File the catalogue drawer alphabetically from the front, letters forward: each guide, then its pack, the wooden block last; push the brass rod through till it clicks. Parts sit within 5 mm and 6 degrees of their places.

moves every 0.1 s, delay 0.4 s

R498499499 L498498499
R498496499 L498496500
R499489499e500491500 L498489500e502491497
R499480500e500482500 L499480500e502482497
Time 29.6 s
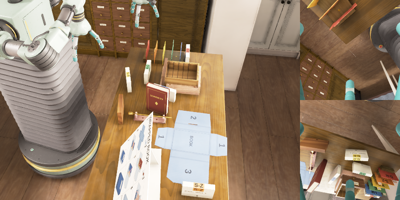C547 R422703523500600500532500595142t500418647i571541647m429541647e400663459 L488707598500600500468500405142t500582647i571459647m429459647e442655652

R499472500e500475500 L499472499e502474496
R498472500e500474500 L498471499e502474496
R498475499e500477499 L498474499e502476497
R498483499e501483499 L498482499e503483497
hold
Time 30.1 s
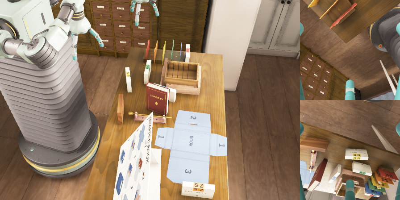C547 R422698523500600500532500595142t500418647i571541647m429541647e400657460 L488703598500600500468500405142t500582647i571459647m429459647e442649652

hold
R499499500 L499499500
hold
hold
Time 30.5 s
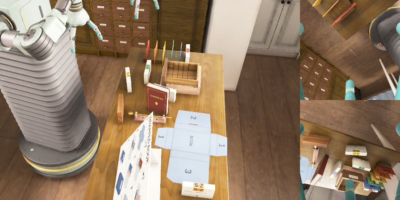C547 R422690523500600500532500595142t500418647i571541647m429541647e400650459 L488695598500600500468500405142t500582647i571459647m429459647e442642652

hold
Lt500501499i501499499m499499499
Lt500508496i507496496m493496496
Lt500517489i516491490m484491490
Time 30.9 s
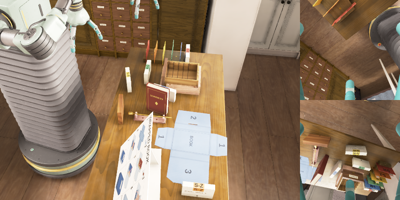C547 R422690523500600500532500595142t500418647i571541647m429541647e400650459 L488695598500600500468500405142t500582647i571459647m429459647e442642652

Lt500524483i521488485m479488485
Lt500519485i518490486m482490486
hold
hold
hold
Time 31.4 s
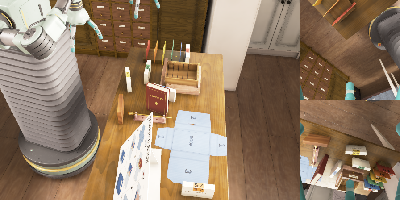C547 R422690523500600500532500595142t500418647i571541647m429541647e400650459 L488695598500600500468500405142t500594639i582453640m418453640e442642652

hold
L498498500
L497498501 B501499499
L496498504 B502498498
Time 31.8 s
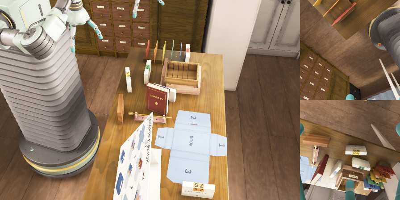C547 R422690523500600500532500595142t500418647i571541647m429541647e400650459 L488695598500600500468500405142t500609627i596445629m404445629e442642652

L495498506500499500500 B504497498
L494499508 B505497497
L493499511 B506496496
L492499515500499500500 B507495495
L490498517 B508493494
L488498518500498500500 B509493493
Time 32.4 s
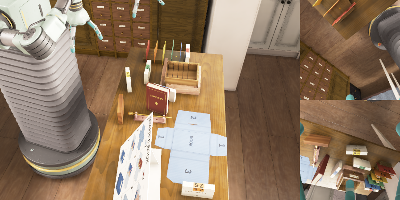C547 R423690522500600500532500595142t500418647i571541647m429541647e401650458 L488695598500600500468500405142t500609627i596445629m404445629e443642652

L487498519 B510492492
L487498522501498500500 B511492492
L487499524501498500500 B512491492
L486498525500498500500 B512491492
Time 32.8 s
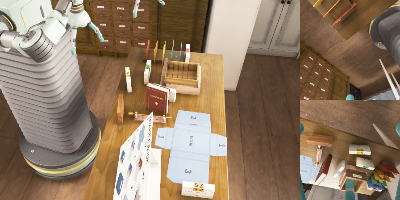C547 R424690517500600500534500594142t500418647i571541647m429541647e401650453 L488695598500600500468500405142t500609627i596445629m404445629e444643652

L485498526500498500500 B512490491
L484498527500498500500 B513490490
L484498527500497500500 B514490490
L485499527500497500500 B514490490
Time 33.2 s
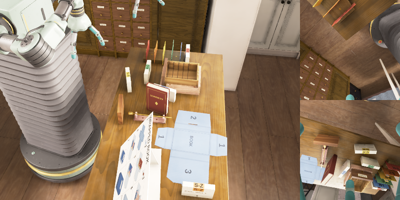C547 R426690510500600500536500593142t500418647i571541647m429541647e402650446 L488695597500600500468500405142t500609627i596445629m404445629e445644653

L485499528 B513490491
L484499528501498500500 B513490491
L484498528501498500500 B513490491
L484498527500497500500 B513490490
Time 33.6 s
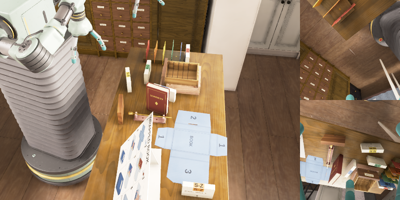C547 R428690501500600500539500592142t500418647i571541647m429541647e402650438 L488695597500600500468500405142t500609627i596445629m404445629e446647653

L485498526 B512490491
L486498524500498500500 B512491491
L487498523501498500500 B511492492
L488499522 B510492493
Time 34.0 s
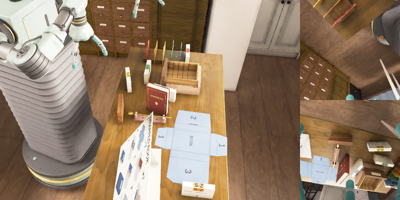C547 R431690493500600500541500591142t500418647i571541647m429541647e402650431 L488695597500600500468500405142t500609627i596445629m404445629e446650652

L489499521500498500500 B509493493
L488498518 B509494494
L490498516500498500500 B508494494
L492499514 B507495495
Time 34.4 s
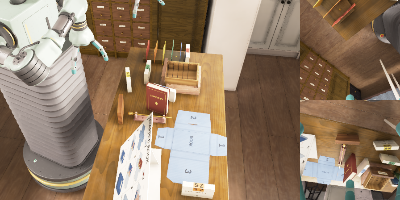C547 R432690485500600500544500590142t500418647i571541647m429541647e402650424 L488695597500600500468500405142t500609627i596445629m404445629e445654651

L493498511 B505496496
L493498509 B504497498
L494498507 B503498498
hold
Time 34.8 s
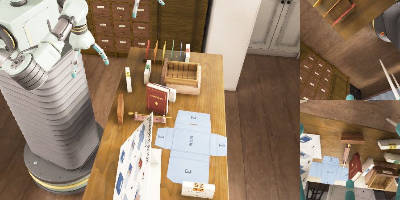C547 R433690480500600500545500589142t500418647i571541647m429541647e402650420 L488695597500600500468500405142t500609627i596445629m404445629e445657650

hold
hold
hold
hold
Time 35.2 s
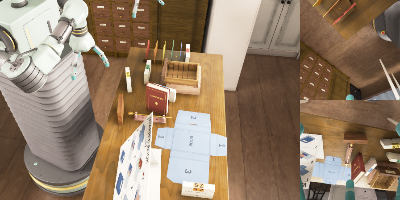C547 R434690478500600500546500589142t500418647i571541647m429541647e402650418 L487695598500600500468500405142t500609627i596445629m404445629e445659650

L509507501500497500500
L521517504500494500500
L536530508500488500500
L547539510500483499500
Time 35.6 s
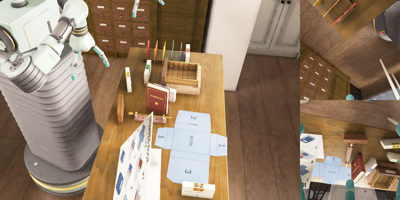C547 R434690478500600500546500589142t500418647i571541647m429541647e402650418 L487695598500600500468500405142t500609627i596445629m404445629e445659650

L553544511500478499500
L555545511500475499500
L554546510500473499500
L553548510500473498500
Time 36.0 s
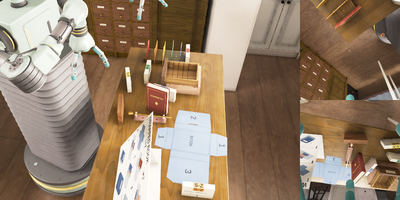C547 R434690478500600500546500589142t500418647i571541647m429541647e402650418 L496702600500600500477500403142t500609627i596445629m404445629e448660648

L549551510500474498500
L544553509500477498500t500495504i496502503m504502503
L532549506500483499500t500488510i488506508m512506508
L520541503500488499500i489506507m511506507
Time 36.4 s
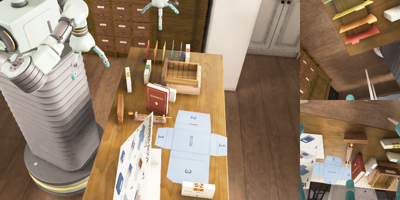C547 R434690478500600500546500589142t500418647i571541647m429541647e402650418 L516719604499600500508500400142t500609627i596445629m404445629e457662639

L508524501t500487510i491505506m509505506
L501510500t500487509i491505507m509505507
Lt500487508i490506508m510506508
L498498500500500499500t500489506i490506508m510506508
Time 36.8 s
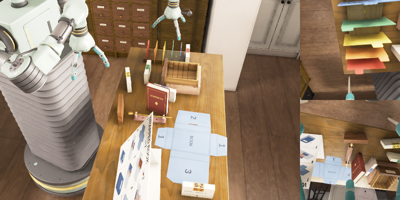C547 R434690478500600500546500589142t500418647i571541647m429541647e402650418 L531738607499600500533500406142t500601634i588449634m412449634e466668630

Lt500491503i489507505m511506505
Lt500494501i488507503m512507503
Lt500495500i490506501m510506501
Lt500497500i489506500m510506500
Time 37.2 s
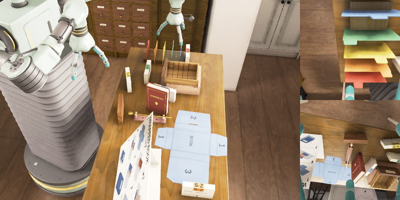C547 R434690478500600500546500589142t500418647i571541647m429541647e402650418 L532743607500600500537500407142t500586645i577455643m423455643e466669629

Lt500496500i490506500m510506500
Lt500491500i490506500m510506500
Lt500490500i490506500m510506500
Lt500490500i490506500m510506500
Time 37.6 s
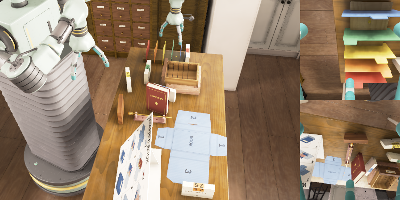C547 R434690478500600500546500589142t500418647i571541647m429541647e402650418 L533743607501600500537500407133t500577647i563464647m437463647e466669630

Lt500492500i490506500m510506500
Lt500492500i490506500m510506500
Lt500491500i490506500m510506500
Lt500491500i490506500m510506500
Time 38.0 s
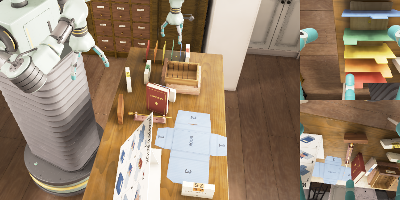C547 R434690478500600500546500589142t500418647i571541647m429541647e402650418 L533743607501600500537500407106t500567647i550471647m449471647e466669630

Lt500490500i489506500m510506500
Lt500491500i489506500m511506500
Lt500489500i489506500m511506500
Lt500488500i490506500m510506500
